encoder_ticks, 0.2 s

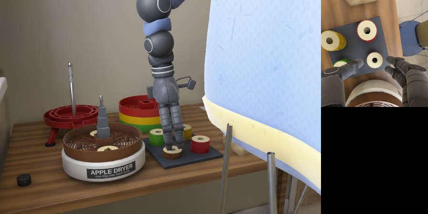R joints 102 10 -128 116 -59 0 32, 568 -17 70, -5 -12 -99, -93 37 0, 61, tips 0 -43 177, 15 40 178, -15 40 178. Torso joints 769. Base. Camera -141 389 400, 85 -44 -28, -46 -89 0
3209,2167,588,3367,1378,2048,2411,61,0,-43,177,15,40,178,-15,40,178,769,0,0,2048

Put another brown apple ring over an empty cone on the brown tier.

3174,2178,602,3353,1362,2022,2396,64,0,-44,177,15,42,178,-15,43,178,769,0,0,2048
